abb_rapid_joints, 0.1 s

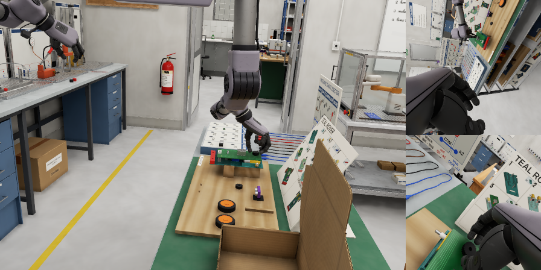R joints -12 2 78 -35 -78 112, 280 -392 116, -1 1 -100, -19 -98 0, 28, tips 15 25 124, 22 69 125, 5 68 125, -12 42 58, -28 39 52. L joints -22 69 113 -80 41 68, 399 310 431, 64 0 -76, 14 98 11, 24, tips 15 -27 124, 22 -66 125, 5 -67 125, -11 -40 66, -27 -38 59. Torso joints 789. Base. Camera -978 39 597, 94 -16 -31, -15 -99 6
T_ROB_R: MoveAbsJ [-11.6,1.9,78.4,-34.8,-77.9,111.9], vmax, fine, tool0;
T_ROB_R: g_MoveTo 27.8;
T_ROB_R: Set_thumb [15.4,25.5,124.5];
T_ROB_R: Set_index [22.4,68.5,125.0];
T_ROB_R: Set_middle [5.0,68.0,125.3];
T_ROB_R: Set_ring [-11.6,41.8,57.8];
T_ROB_R: Set_little [-27.5,39.2,52.4];
T_ROB_L: MoveAbsJ [-21.9,69.4,112.6,-80.3,41.0,67.7], vmax, fine, tool0;
T_ROB_L: g_MoveTo 24.4;
T_ROB_L: Set_thumb [15.2,-27.1,123.9];
T_ROB_L: Set_index [22.2,-66.5,125.4];
T_ROB_L: Set_middle [5.0,-66.7,125.2];
T_ROB_L: Set_ring [-11.3,-40.0,65.5];
T_ROB_L: Set_little [-27.0,-37.5,59.1];
Set_torso [788.7];
Set_base [0.0,0.0,0.0];

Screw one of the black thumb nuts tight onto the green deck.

T_ROB_R: MoveAbsJ [-19.5,3.7,83.6,-38.0,-59.8,93.8], vmax, fine, tool0;
T_ROB_R: g_MoveTo 28.0;
T_ROB_R: Set_thumb [15.4,25.8,124.5];
T_ROB_R: Set_index [22.1,68.3,125.0];
T_ROB_R: Set_middle [5.0,68.1,125.2];
T_ROB_R: Set_ring [-11.7,41.1,62.7];
T_ROB_R: Set_little [-27.6,38.4,56.8];
T_ROB_L: MoveAbsJ [-21.9,69.4,112.6,-80.4,40.9,67.7], vmax, fine, tool0;
T_ROB_L: g_MoveTo 24.8;
T_ROB_L: Set_thumb [15.3,-27.2,123.9];
T_ROB_L: Set_index [21.9,-66.7,125.4];
T_ROB_L: Set_middle [5.0,-67.4,125.2];
T_ROB_L: Set_ring [-11.5,-40.0,65.6];
T_ROB_L: Set_little [-27.3,-37.5,59.1];
Set_base [0.0,-0.1,0.0];
